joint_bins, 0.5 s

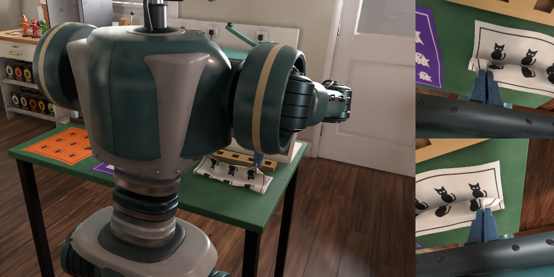R joints 74 13 -96 59 96 -88 46, 480 -74 70, -34 0 -94, 1 -100 0, 2. L joints 73 17 -92 62 92 -90 46, 481 97 74, -33 0 -94, 1 -100 0, 2. Torso joints 460. Base. Camera -526 -364 634, 82 38 -42, 43 -90 2

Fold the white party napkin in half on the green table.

119 98 130 57 135 114 90 0 122 99 129 61 135 116 91 0 128 128 128 128
